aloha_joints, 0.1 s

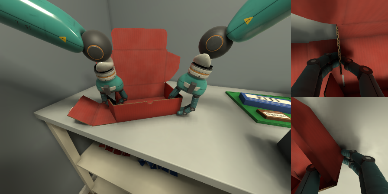R joints 106 47 -120 92 -74 34 -10, 517 -127 844, 16 21 -97, -38 -89 -26, 3, tips 0 -9 145, 12 12 144, -12 11 146. L joints 94 44 -101 91 -110 55 -10, 555 124 843, 36 1 -93, 5 -100 1, 0, tips 0 9 145, 12 -9 145, -12 -6 146. Torso joints 482. Base. Head 0 28. Camera 198 0 1065, 88 0 -47, 0 -100 0
[1.640, 0.773, -1.761, 1.589, -1.915, 0.967, -0.179, 0.00, 0.000, 0.009, 0.145, 0.012, -0.009, 0.145, -0.012, -0.006, 0.146, 1.842, 0.822, -2.097, 1.606, -1.291, 0.592, -0.180, 0.03, 0.000, -0.009, 0.145, 0.012, 0.012, 0.144, -0.012, 0.011, 0.146, 0.482, 0.000, 0.000, 0.000, 0.002, 0.488]

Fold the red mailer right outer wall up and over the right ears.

[1.635, 0.771, -1.763, 1.584, -1.905, 0.965, -0.191, 0.02, 0.000, 0.011, 0.144, 0.012, -0.011, 0.145, -0.012, -0.009, 0.146, 1.845, 0.822, -2.095, 1.608, -1.291, 0.590, -0.178, 0.00, 0.000, -0.003, 0.143, 0.010, -0.005, 0.135, -0.010, 0.011, 0.146, 0.481, 0.000, 0.000, 0.000, 0.001, 0.488]
